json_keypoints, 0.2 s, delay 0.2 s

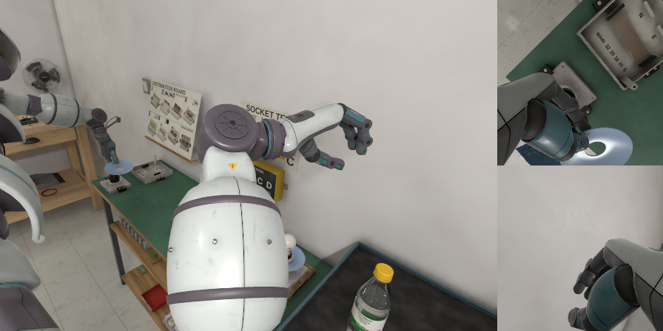R 648 -431 562, 72 -25 -65, 61 -23 76, 25, tips 21 35 153, 30 80 155, 6 81 155. L 468 675 142, -1 -94 -35, 1 -35 94, 0, tips 21 -50 153, 34 -66 155, 8 -67 154. Base. Camera 190 -689 772, 57 69 -45, 78 -62 4
{"right": {"points": [562.3, -401.2, 640.3, 634.7, -426.1, 545.3, 662.0, -436.4, 579.3], "thumb": [21.5, 35.5, 153.4], "index": [29.7, 80.4, 154.9], "middle": [5.9, 80.9, 154.8]}, "left": {"points": [469.2, 787.3, 183.5, 468.5, 671.2, 151.2, 468.3, 678.2, 132.5], "thumb": [21.4, -49.6, 152.6], "index": [33.5, -66.1, 154.7], "middle": [8.4, -66.6, 153.5]}, "base": [0.0, 0.0, 0.000]}

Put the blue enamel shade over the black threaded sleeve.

{"right": {"points": [563.5, -400.6, 640.3, 635.5, -425.9, 544.9, 663.1, -436.4, 579.4], "thumb": [21.6, 34.6, 153.9], "index": [29.7, 80.6, 154.9], "middle": [5.9, 80.5, 155.1]}, "left": {"points": [454.9, 866.7, 144.5, 454.4, 749.6, 116.2, 454.5, 755.9, 97.2], "thumb": [22.7, -62.3, 147.8], "index": [31.8, -58.8, 152.0], "middle": [8.4, -62.4, 151.3]}, "base": [0.1, 0.0, 0.000]}
